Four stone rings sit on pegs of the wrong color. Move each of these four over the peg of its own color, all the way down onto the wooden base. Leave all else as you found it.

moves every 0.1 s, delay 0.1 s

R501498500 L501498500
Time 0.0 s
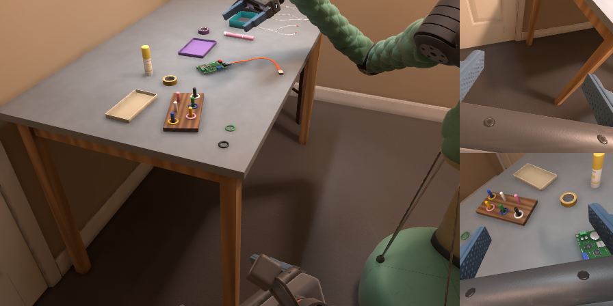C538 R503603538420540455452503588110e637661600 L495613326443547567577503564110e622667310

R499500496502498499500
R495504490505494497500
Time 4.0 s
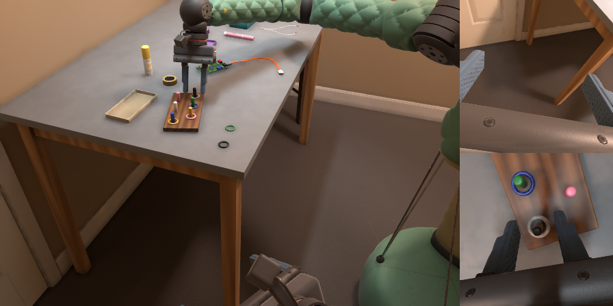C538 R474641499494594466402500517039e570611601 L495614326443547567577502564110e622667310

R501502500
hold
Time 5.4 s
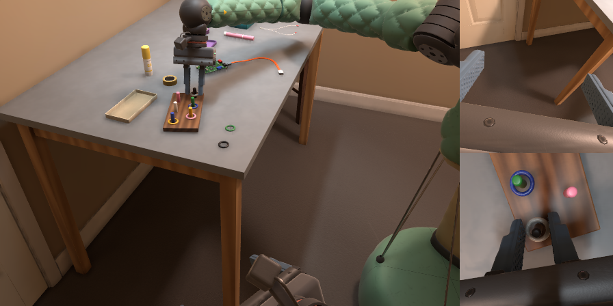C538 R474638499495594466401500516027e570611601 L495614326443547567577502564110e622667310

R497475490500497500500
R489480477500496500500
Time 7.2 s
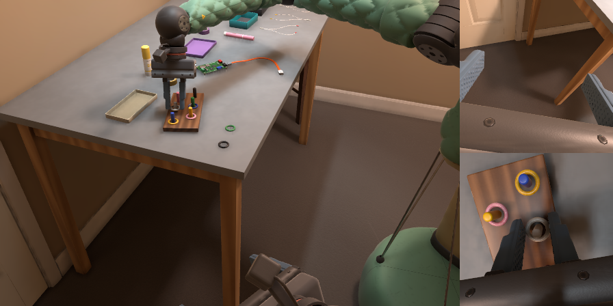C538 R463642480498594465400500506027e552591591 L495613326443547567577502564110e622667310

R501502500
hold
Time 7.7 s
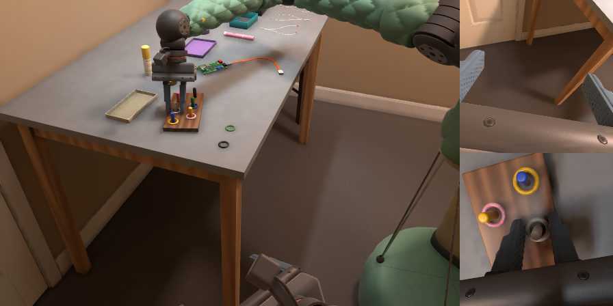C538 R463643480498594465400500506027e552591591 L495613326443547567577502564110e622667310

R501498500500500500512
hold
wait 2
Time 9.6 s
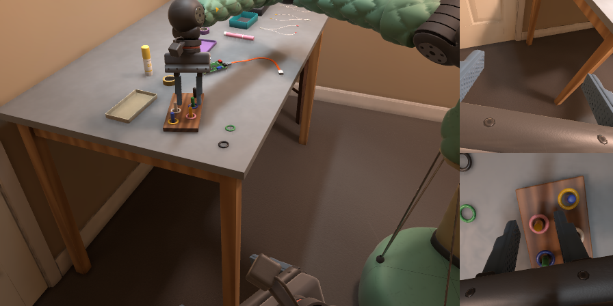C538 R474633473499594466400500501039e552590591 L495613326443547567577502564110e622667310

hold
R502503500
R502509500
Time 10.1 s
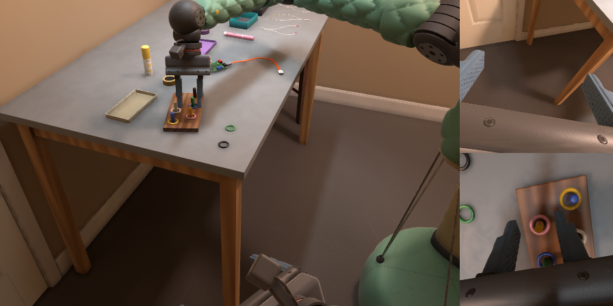C538 R474636473500594466400500501039e552590591 L495613326443547567577502564110e622667310

R501513500
R502511500
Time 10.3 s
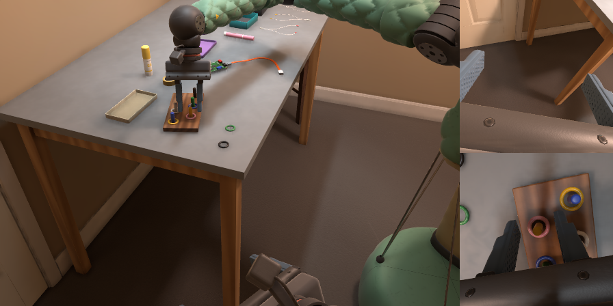C538 R474640473500594466400500501039e552591591 L495613326443547567577502564110e622667310

R502506500
R501502500
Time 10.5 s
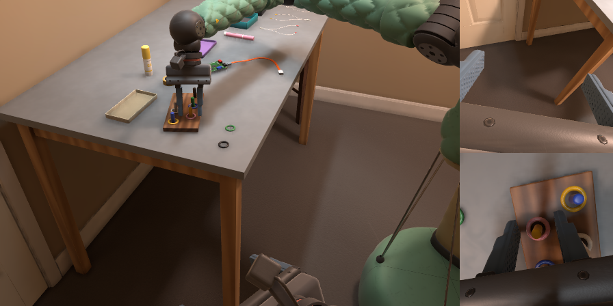C538 R474642473500594466400500501039e552591591 L495613326443547567577502564110e622667310

R501499500
hold
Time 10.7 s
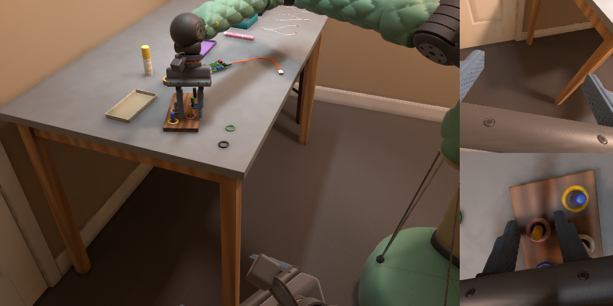C538 R474643473500594466400500501039e552591591 L495613326443547567577502564110e622667310

hold
R501498500500500500483
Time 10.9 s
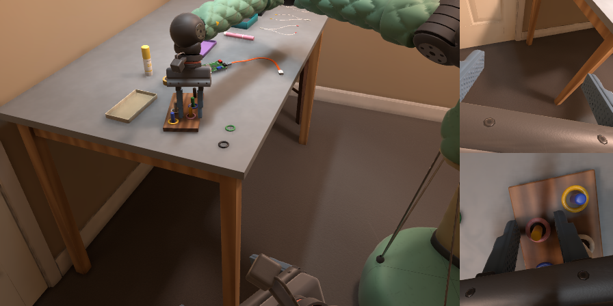C538 R474643473500594466400500501039e552591591 L495613326443547567577502564110e622667310

hold
hold
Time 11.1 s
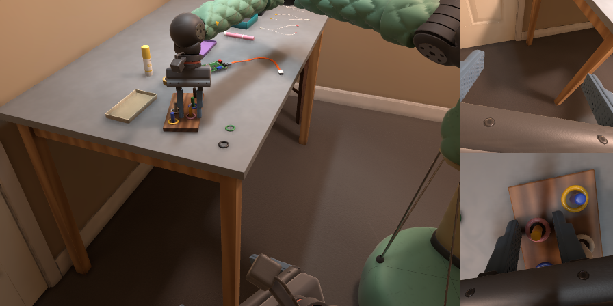C538 R473643473500594466400500501027e552591591 L495613326443547567577502564110e622667310

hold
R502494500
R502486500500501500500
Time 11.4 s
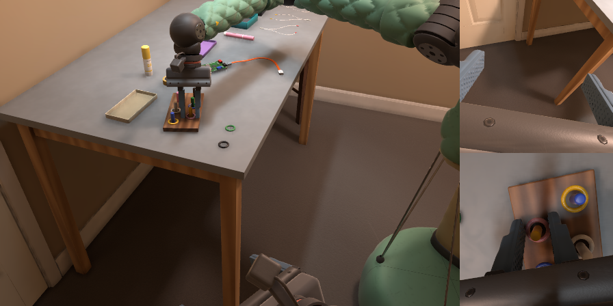C538 R473643473500594466400500501027e552591591 L495613326443547567577502564110e622667310

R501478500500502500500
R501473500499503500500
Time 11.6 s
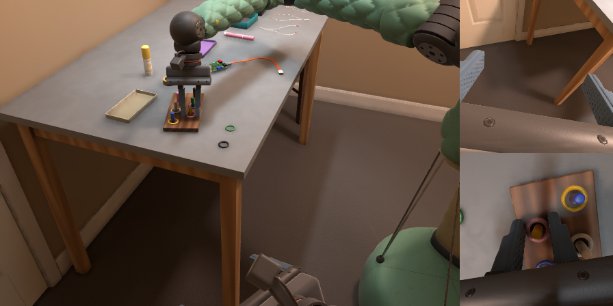C538 R474641473500594466400500502027e552591591 L495613326443547567577502564110e622667310

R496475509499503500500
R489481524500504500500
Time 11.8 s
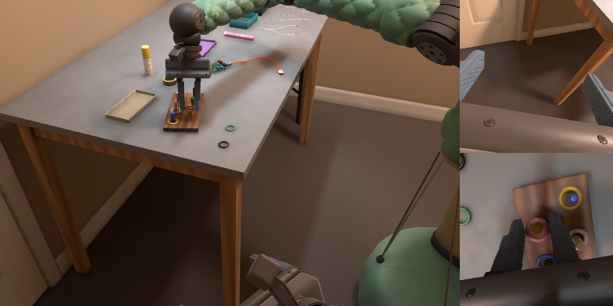C538 R473635473499594466400500504028e552591591 L495613326443547567577502564110e622667310

R482487536499505500500e508509507
R481496539499505500500e510509508
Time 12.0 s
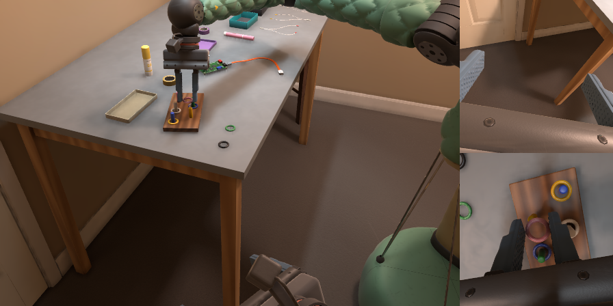C538 R470631480497594465400500508027e555595594 L495613326443547567577502564110e622667310

R484503534500504500500e507506505
R488506524500503500500
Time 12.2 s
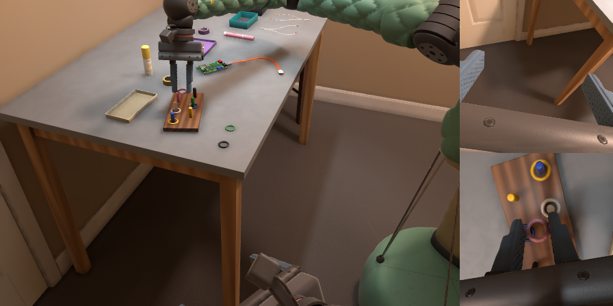C538 R467630486497593464401500510027e557596595 L495613326443547567577503564110e622666310

R493505513
L502499500
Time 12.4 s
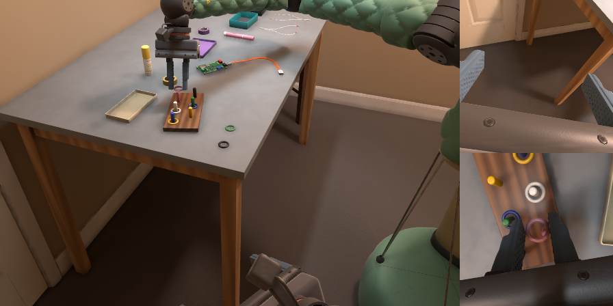C538 R463633492496593464401501513027e559599596 L495613326443547567577502564110e622667310

R501499501
R502498500
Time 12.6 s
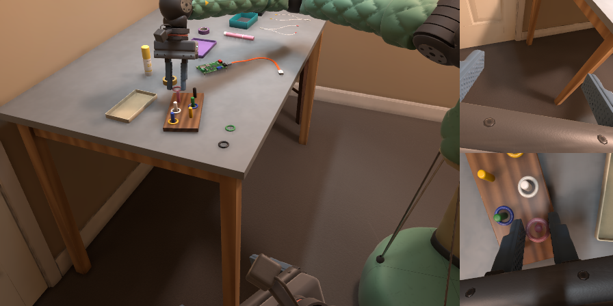C538 R463633493496593464401501513027e559599596 L495614326443547567577502564110e622667310

hold
L501498500
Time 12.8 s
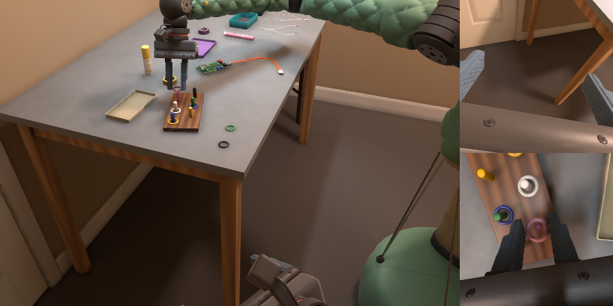C538 R463633493496593464401500513027e559599596 L495613326443547567577502564110e622667310

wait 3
R502503499
R502509499
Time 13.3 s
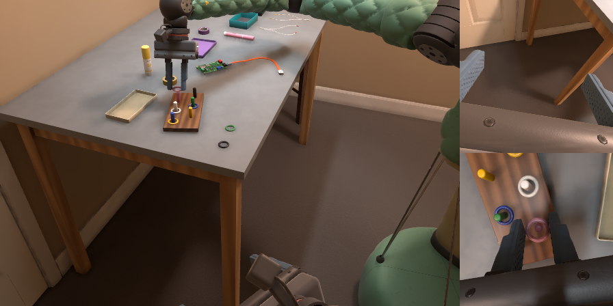C538 R463633493496593464401501513027e559599596 L495614326443547567577502564110e622667310

R501513500
R501514501
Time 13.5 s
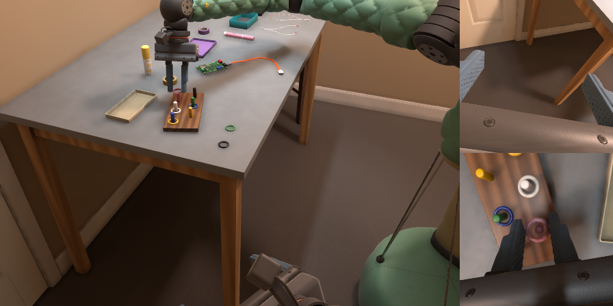C538 R463636493496593464401501513027e559599596 L495613326443547567577502564110e622667310

R502513500500501501500
R502511500
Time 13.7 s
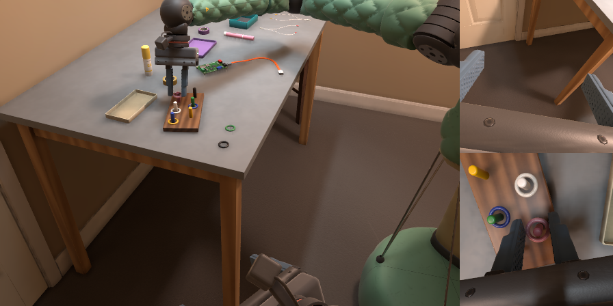C538 R463640493496593464401500513027e560600597 L495614326443547567577502564110e622667310

R501506500
R501502500
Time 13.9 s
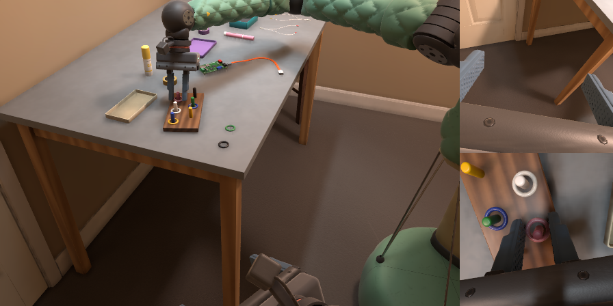C538 R463642493495593464401500514027e560601597 L495613326443547567577502564110e622667310

hold
hold
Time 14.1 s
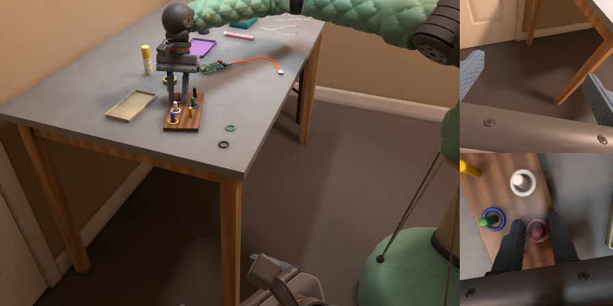C538 R463643493495593464401500514027e560601597 L495613326443547567577502564110e622667310

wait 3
R501498501
hold
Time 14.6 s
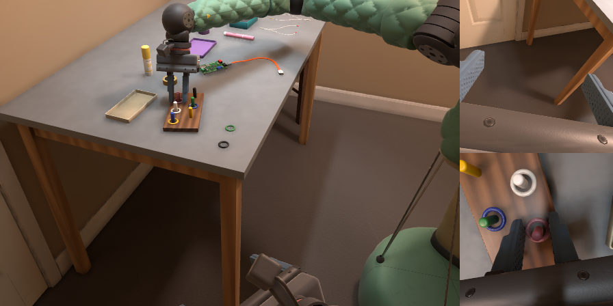C538 R463643493495593464401500514027e560601597 L495613326443547567577502564110e622667310

hold
hold
